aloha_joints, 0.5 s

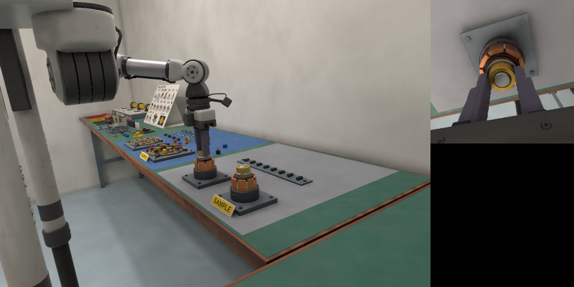R joints -99 98 95 136 88 81 -39, 527 176 94, 0 0 -100, 4 -100 0, 30. Torso joints 627. Base. Camera 224 -599 305, 40 89 -23, 90 -42 -8
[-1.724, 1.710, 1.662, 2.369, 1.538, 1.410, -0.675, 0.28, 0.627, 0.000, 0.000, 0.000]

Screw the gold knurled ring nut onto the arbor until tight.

[-1.725, 1.707, 1.661, 2.370, 1.540, 1.412, -0.049, 0.00, 0.627, 0.000, 0.000, 0.000]
